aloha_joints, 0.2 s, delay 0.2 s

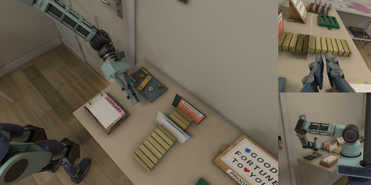R joints -2 81 -45 87 -24 44 -80, 340 -464 116, -52 -74 -42, -83 34 44, 8. Torso joints 424. Base. Camera 56 -579 676, 49 17 -86, 35 -94 2
[-0.028, 1.416, -0.778, 1.521, -0.425, 0.773, -1.397, 0.06, 0.424, 0.000, 0.000, 0.000]

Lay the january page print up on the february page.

[0.039, 1.472, -0.848, 1.514, -0.380, 0.544, -1.188, 0.07, 0.424, 0.000, 0.000, 0.000]
